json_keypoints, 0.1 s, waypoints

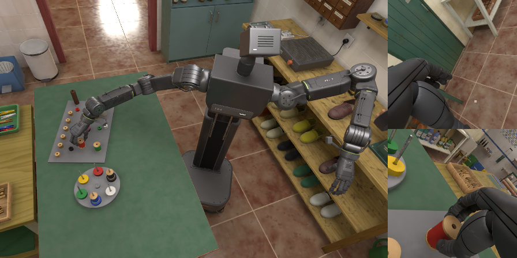R 325 -687 85, 15 -10 -98, 85 -50 18, 26, tips 13 19 104, 20 59 105, 5 58 105, -8 34 50, -18 33 46. L 393 410 334, 0 0 -100, -100 0 0, 81, tips 13 10 103, 18 -89 104, 3 -90 105, -11 -90 102, -24 -88 86. Base. Camera 920 -145 1156, -61 -1 -79, -18 98 12
{"right": {"points": [307.3, -675.0, 202.7, 305.4, -675.3, 80.5, 344.7, -698.6, 88.7], "thumb": [12.8, 19.4, 104.5], "index": [20.5, 58.9, 105.1], "middle": [5.0, 58.1, 104.9], "ring": [-8.2, 33.9, 50.4], "little": [-17.6, 33.1, 45.7]}, "left": {"points": [392.8, 409.7, 453.6, 342.3, 409.7, 333.6, 442.9, 409.7, 333.5], "thumb": [12.6, 10.4, 103.3], "index": [17.7, -89.1, 104.2], "middle": [3.3, -89.5, 105.2], "ring": [-10.6, -90.1, 102.1], "little": [-23.7, -87.9, 85.7]}, "base": [0.0, 0.0, 0.000]}

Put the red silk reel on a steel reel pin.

{"right": {"points": [345.0, -637.5, 233.2, 349.2, -640.1, 112.3, 377.2, -654.8, 117.8], "thumb": [13.8, 30.8, 102.2], "index": [19.7, 52.9, 104.0], "middle": [4.9, 53.1, 103.6], "ring": [-8.2, 34.0, 48.8], "little": [-17.4, 33.3, 44.2]}, "left": {"points": [393.5, 410.1, 453.1, 343.1, 410.0, 333.1, 443.7, 410.0, 333.0]}, "base": [-0.4, -0.1, 0.000]}
